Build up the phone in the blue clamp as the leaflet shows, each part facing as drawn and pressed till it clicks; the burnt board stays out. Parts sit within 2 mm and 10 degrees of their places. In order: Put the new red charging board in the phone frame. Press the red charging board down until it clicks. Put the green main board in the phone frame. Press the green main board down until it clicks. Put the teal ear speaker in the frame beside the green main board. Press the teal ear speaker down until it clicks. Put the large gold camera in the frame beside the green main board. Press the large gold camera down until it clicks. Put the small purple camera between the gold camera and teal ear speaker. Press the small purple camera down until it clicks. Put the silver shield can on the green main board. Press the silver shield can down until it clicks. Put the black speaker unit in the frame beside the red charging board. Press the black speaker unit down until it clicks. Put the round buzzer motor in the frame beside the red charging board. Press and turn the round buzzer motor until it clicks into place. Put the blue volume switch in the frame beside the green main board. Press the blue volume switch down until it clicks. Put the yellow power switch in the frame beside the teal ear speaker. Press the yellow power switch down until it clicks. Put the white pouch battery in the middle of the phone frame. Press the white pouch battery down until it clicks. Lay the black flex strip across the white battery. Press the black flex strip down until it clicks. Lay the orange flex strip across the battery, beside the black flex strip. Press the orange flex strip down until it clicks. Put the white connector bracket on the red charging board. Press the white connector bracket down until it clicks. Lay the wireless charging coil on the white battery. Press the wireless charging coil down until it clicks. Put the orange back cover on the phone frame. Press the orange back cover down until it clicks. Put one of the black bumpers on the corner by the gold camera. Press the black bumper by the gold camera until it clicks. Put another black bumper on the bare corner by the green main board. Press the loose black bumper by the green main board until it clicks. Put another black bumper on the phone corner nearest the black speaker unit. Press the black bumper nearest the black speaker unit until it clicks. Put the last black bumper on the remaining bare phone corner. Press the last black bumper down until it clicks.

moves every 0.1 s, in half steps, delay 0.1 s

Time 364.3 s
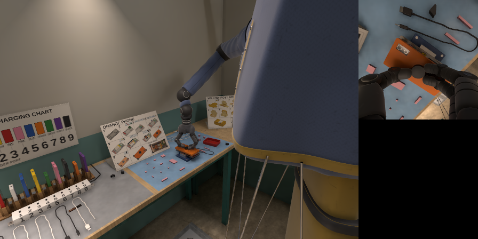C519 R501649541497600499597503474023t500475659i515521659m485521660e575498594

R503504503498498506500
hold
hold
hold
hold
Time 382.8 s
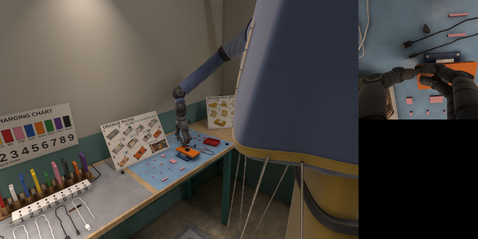C519 R494649561501600500559499419009t500483658i515516660m485513659e575499594

R502500501500496503500
R502500501500496503500
hold
hold
R501498498
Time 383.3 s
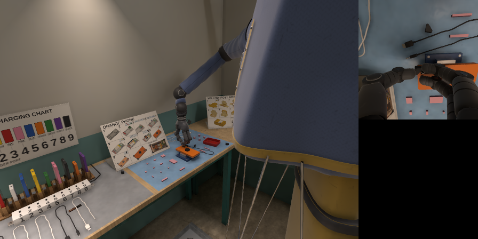C519 R494649561499600500561500421009t500483658i515516660m485513659e576499594

R503502497
R503504497
R504506498
R503506500
R501506498
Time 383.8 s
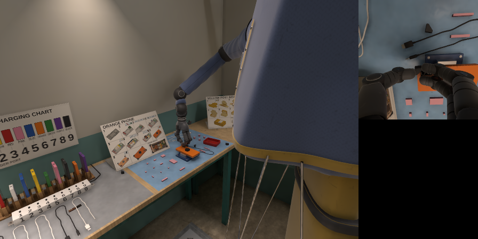C519 R494651561499600500561500421009t500483658i515516660m485513659e576500594

R500506497
R501504496
R501502496
R501498496
Rt500501500
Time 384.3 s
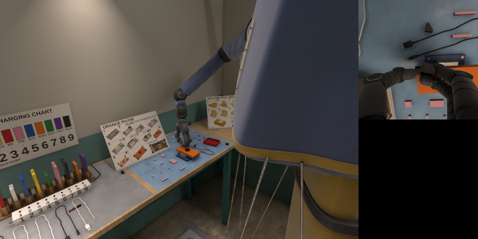C519 R494653561499600500561500421007t500484657i515514659m485513659e575501594

hold
Rm500499500
Rt500495501i500505501m500505501
hold
Ri500504501
hold
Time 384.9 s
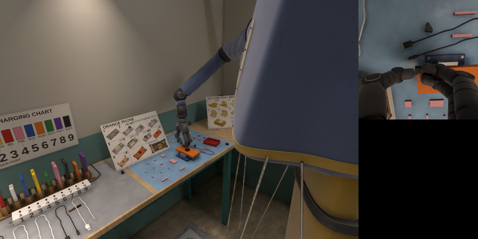C519 R494653561499600500561500421015t500480658i515518660m485518660e575500594

hold
R501492496
R502488494
R509488489497500497500
R517492483494500495500
R516496482495500493500
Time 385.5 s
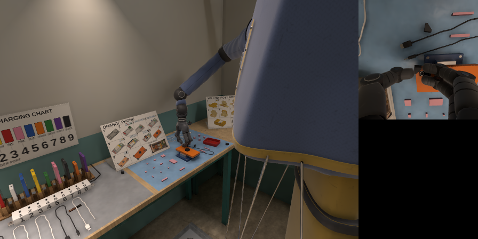C519 R495651560500600498561499421016t500480659i515518660m485518660e576500594

R512500486495500493500
R504506493
R503512497e487500499
R501514498e487500499
R503514497t500500501e493506499
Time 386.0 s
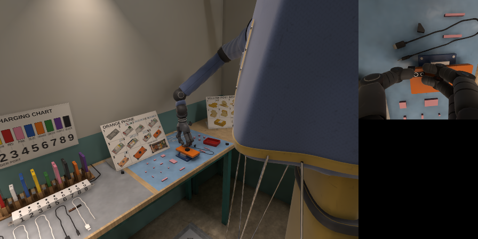C519 R497653558503600496561495421015t500481657i515518660m485518660e574500594

R504514495
R505510494t500498504
R504502495
R504494495t500498505
R504486495t500498505
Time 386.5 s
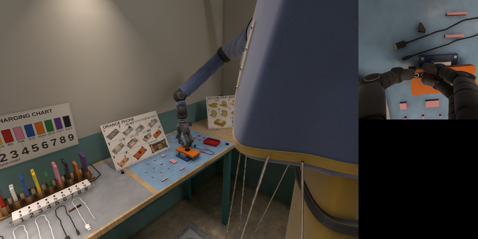C519 R497653558503600496561495421014t500481657i515518660m485518660e574500594

R504478495t500498504
R503482497
Rt500501499
Rt500501498
R500496497t500501498
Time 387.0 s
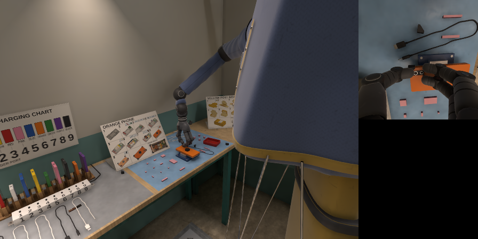C519 R497650558504600496561494421016t500480660i515518660m485518660e575499594

Rt500498499i500502500m500502500
R501490498t500498499
R506484500500498500500
R513482506500488500500
R522484511500476500500
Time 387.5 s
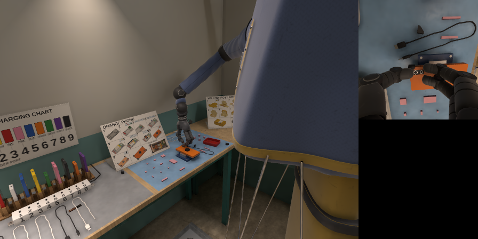C519 R498648559504600496564494423019t500478659i515520660m485520660e577498594

R530488518500462503500
R534490522500450503500
R538492523500440503500
R537492522500434503500e534484501
R537494522500434503500
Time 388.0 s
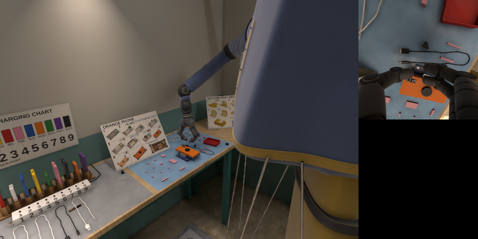C519 R507647565503600497592496460019t500478659i515520660m485520660e587495595

R536496523500434503500
R537502522502432501500
R537506522503432503500
R534514519502436504500
R530522518502444504500
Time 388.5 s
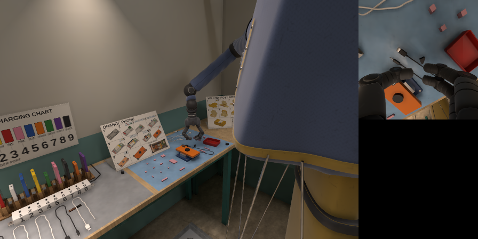C519 R515648571502600499598498519019t500478659i515520660m485520660e596494594

R518526510502456504500
R507526501502468501500
R501520498502482501500
R500512497
hold
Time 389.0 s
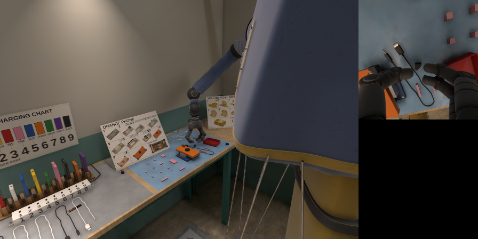C519 R518655572500600500590500543019t500478659i515520660m485520660e596495594

R503498497
hold
hold
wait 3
R500500497
R500504497
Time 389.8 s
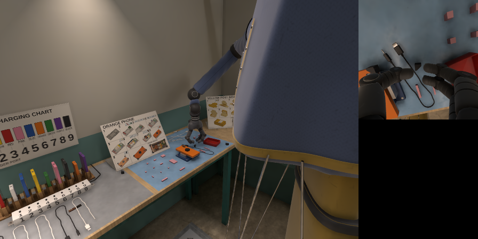C519 R518655572500600500591500542019t500478659i515520660m485520660e596495594

R500508497
R498508499
R500508497
R500508497
R503508497
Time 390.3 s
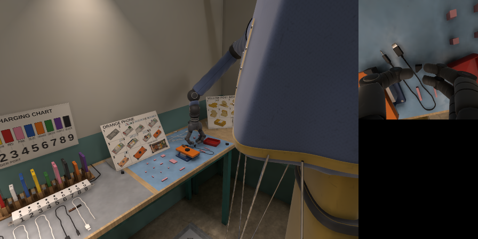C519 R517658572500600500591500542019t500478659i515520660m485520660e594497594

R503508497
R503510497e486502501
R500508497
R498502499
hold
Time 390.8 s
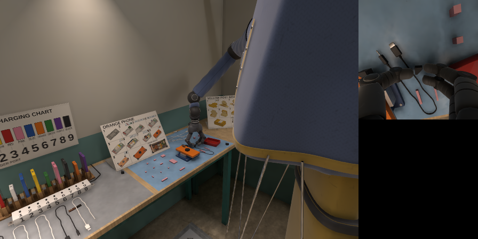C519 R517661572500600500591500542019t500478659i515520660m485520660e592497594

hold
hold
Rt500506500i500495500m500495500
hold
Rt500505500i500495500m500495500
Rt500503500i500495500m500495500
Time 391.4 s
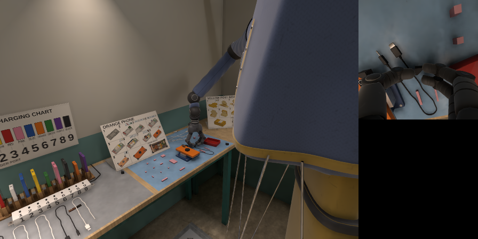C519 R517661572500600500591500542011t500483659i515516660m485516660e592497594

Rt500499499i500499499m500499499
Rt500500498i500498498m500500499
hold
Rt500503499i500497499m500499500
Rm500498500
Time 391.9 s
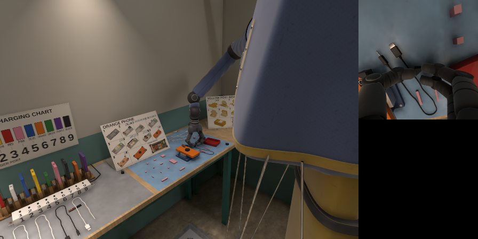C519 R517661572500600500591500542010t500482658i515516660m485514659e592497594

hold
hold
R501478498
R498456496
R488432489500496500500
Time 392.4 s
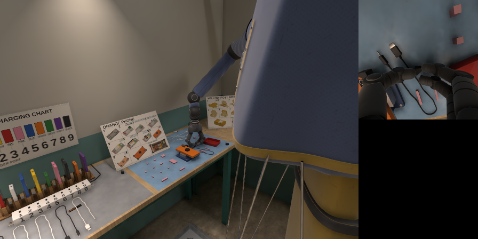C519 R517658573500600501591500542009t500483658i515516661m485512659e594496594

R473422476500492500500
R439434457500488500500
R409458436500484497500e410502506
R387478425500482497500e374508504
R389490426501482498500
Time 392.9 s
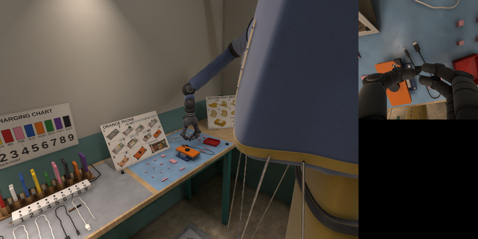C519 R503644563500600500586500551008t500483658i515516661m485512659e581494595

R404500434500484500500
R427510447500488500500
R457520467
R482526484
R498518496
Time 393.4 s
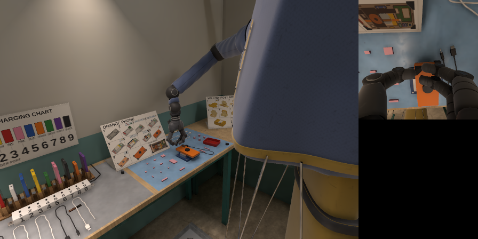C519 R483647550501600501580499559008t500483658i515516661m485512659e561499593

hold
R501498498
hold
hold
hold
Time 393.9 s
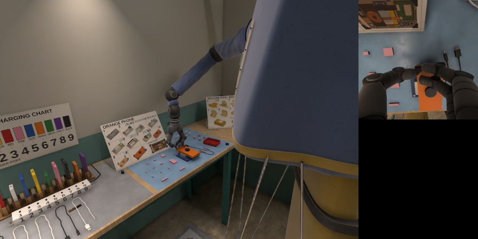C519 R483649550500600501580499559008t500483658i515516661m485512659e560499593

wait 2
R500500497501498498500
R497504497501496496500
hold
Rt500501500i500495498
hold
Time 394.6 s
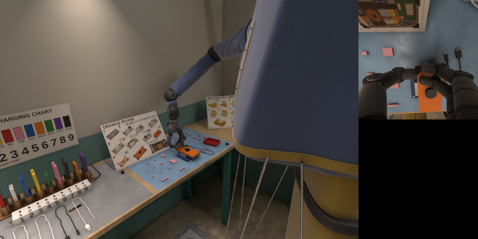C519 R482650550502600501579498561008t500483658i515516661m485512659e558500592

hold
hold
hold
R500500497
R500504497
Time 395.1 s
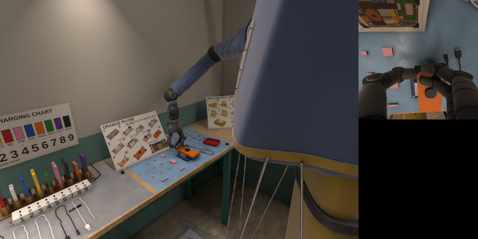C519 R482650550502600501579498561009t500482659i515515660m485512659e558500592

R500506497
R500506497
R500506497
R501506498
R501504498
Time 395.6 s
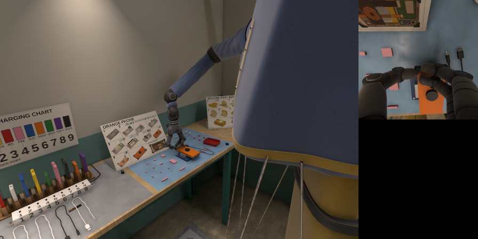C519 R482652550502600501579498561009t500482659i515515660m485512659e557501592

R503502497
R503500497
hold
hold
hold
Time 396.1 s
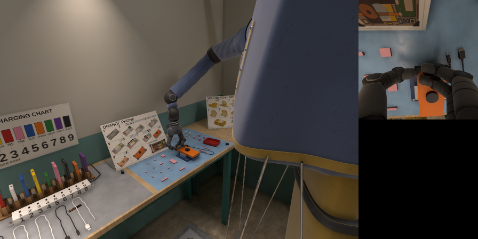C519 R482653550502600501579498561009t500482659i515515660m485512659e557501592

Ri500498499
Rt500499500i500499500
Rt500498500i500502500m500502500
Rt500497500i500503500m500503500
Rm500505500
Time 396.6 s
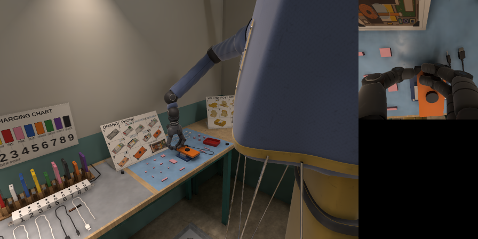C519 R482653550502600501579498561012t500481659i515516661m485514659e557501592

hold
Rm500503501
Rt500501499
R501494498
R501488498
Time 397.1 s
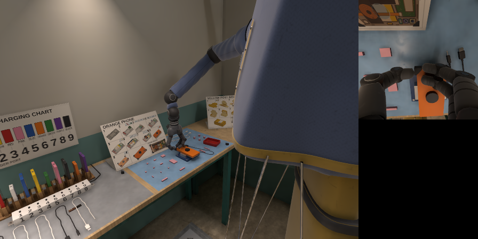C519 R482653550502600501579498561015t500480659i515518661m485518660e557501592

R506486502e506490502
R515490510
R519494514500500503500
R516498512499500504500
R510502506
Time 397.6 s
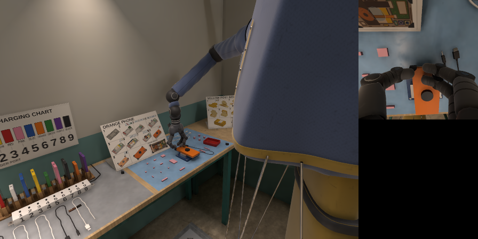C519 R485652553500600501579499561015t500480659i515518661m485518660e562499593

R503510500
R500514497
R500514497
R503514500t500498502
Rt500497503
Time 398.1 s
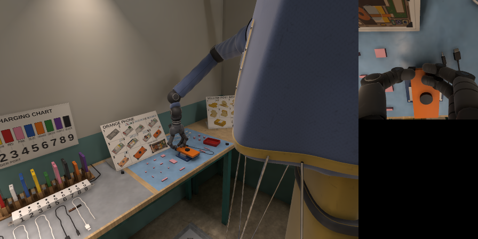C519 R485654553500600500579500561013t500482656i515518661m485518660e562500593

R504506501t500497504
R504500501t500497505m500501501
R503490500t500497505
R504480498t500497505
R503480497t500497504
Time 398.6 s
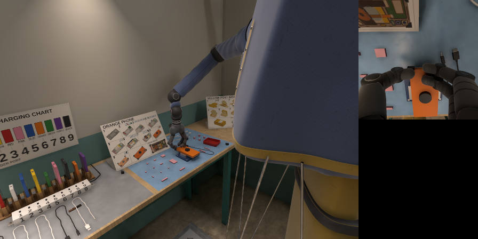C519 R486652553500600500579500561017t500479660i515518661m485518660e563500593

Rt500500499
Rt500502498
hold
R501496498t500501499
R500494497
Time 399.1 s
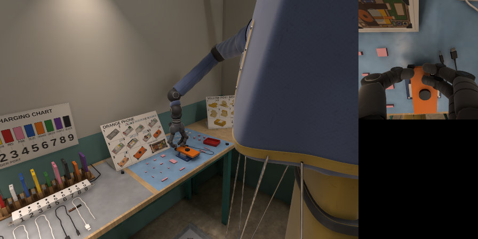C519 R486651553500600500579500561016t500480659i515518661m485518660e563499593

R497490492
R495488488
R495486488
R495488490
hold
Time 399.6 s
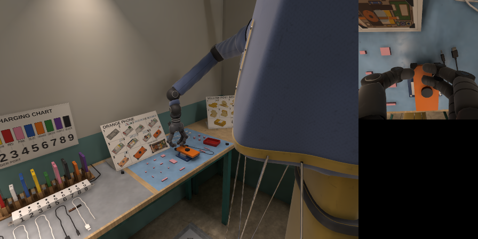C519 R484648551500600500579500561015t500480659i515518661m485518660e562499593

hold
hold
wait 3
R494502492t500498500i500502500m500502500
R486506488500502500500
R488504489
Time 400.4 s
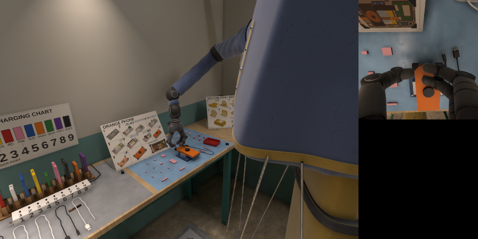C519 R483649550500600500580500560018t500479659i515519661m485520660e560499593

hold
hold
hold
hold
hold
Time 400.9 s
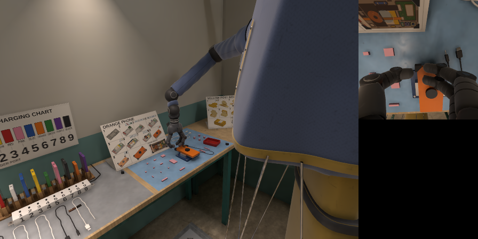C519 R482650550500600500580500560019t500478659i515520661m485520660e559500592

R500498497
hold
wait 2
R501500498
R500504497
R500508497498502499500
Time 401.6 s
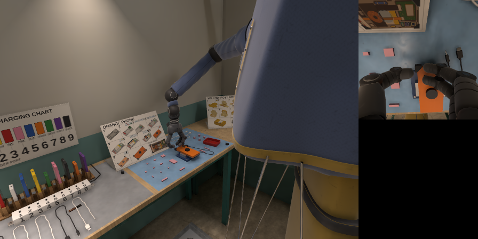C519 R482650550500600500580500560019t500478659i515520661m485520660e559500592

R500508497
R500506497
R501506498
R501506498
hold
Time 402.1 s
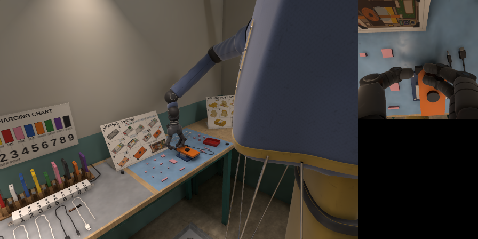C519 R482653550501600499580500559019t500478659i515520661m485520660e558501592

hold
R503498497
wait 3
Rt500506500i500494500m500495500
hold
Ri500494500m500495500
Rt500501500i500499499m500499500
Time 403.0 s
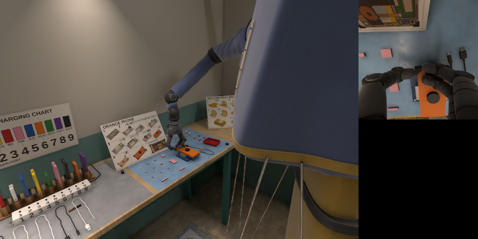C519 R482653550501600499580500559011t500483659i515516661m485516660e558501592

Rt500500498i500498498m500499499
Rt500501498i500497498
Rt500502498m500498499
R500496497
Rm500499500e493496499
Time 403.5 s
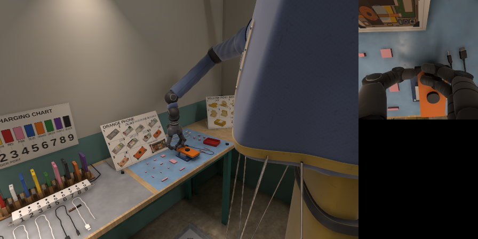C519 R482653550501600499580500559010t500483658i515516661m485514659e558501592

hold
hold
R503486497
R503478497502500501500
R504474498
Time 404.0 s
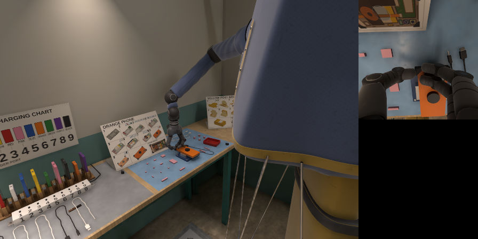C519 R482652550501600500580500559010t500483658i515516661m485514659e558500592

R504478498
R504486498
hold
hold
R500496497
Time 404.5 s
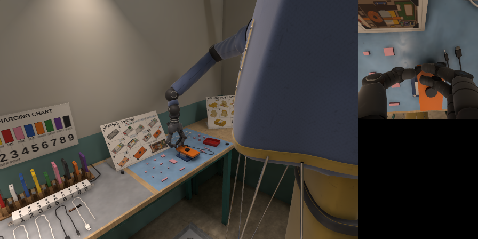C519 R483649550500600500580500559010t500483658i515516661m485514659e560499593

hold
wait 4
R500500500504498501500
R500504500507496504500
hold
R501498498
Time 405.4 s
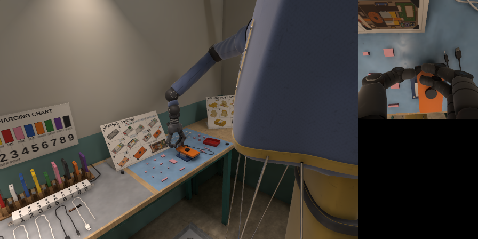C519 R482650550499600503579499561010t500483658i515516661m485514659e559499592

hold
hold
R501500498
R501502498
R501506496t500502500i500496498
R501506496
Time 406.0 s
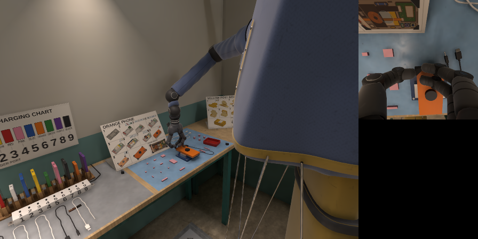C519 R482650550499600503579499561010t500483658i515516661m485514659e559500592

R503506497
R501506498
R503506497
R503504497
R503500497
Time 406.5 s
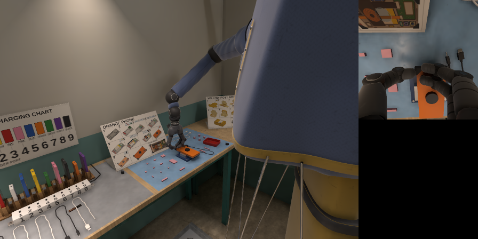C519 R482653550499600503579499561010t500483659i515515661m485514659e558501592

hold
hold
Rt500501499i500498499
Rt500500499i500499500
Rt500498500i500502500m500502500
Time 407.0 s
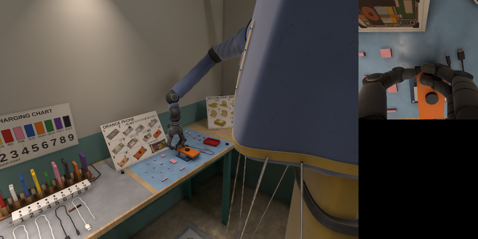C519 R483653550499600503579499561010t500482659i515515661m485514659e558501592

Rt500497500i500503500m500503500
Rm500504500
Rt500499500
R501494498m500502501
R501490498
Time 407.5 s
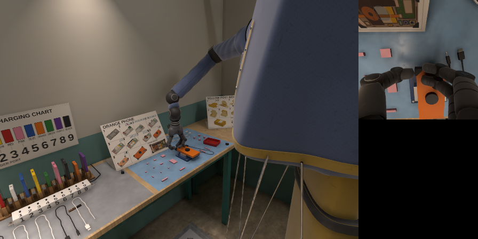C519 R483653550499600503579499561016t500480659i515518661m485518659e559501592

R507488501
R516490509498500499500
R519494514497500497500
R514498512496500499500
R507504504
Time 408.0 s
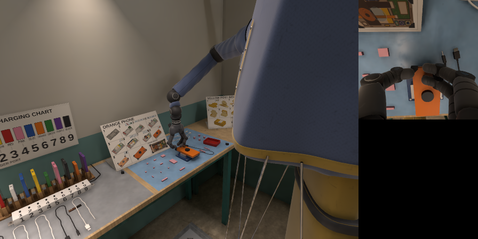C519 R485652553500600502579499561016t500480659i515518661m485518660e563500593

R503510500498500499500
R501514498
R501514498
R503516500
Rt500498503
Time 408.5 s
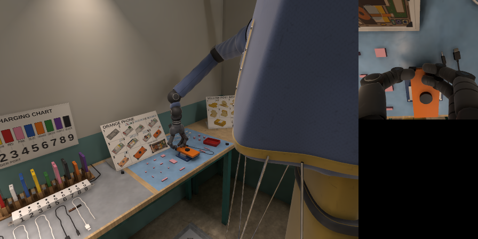C519 R485654553500600500579500561014t500482656i515518661m485518660e562501593

R504508501t500498504
R504500501t500497505
R504490501
R503482500e502490501
R501480498t500498503e502490501
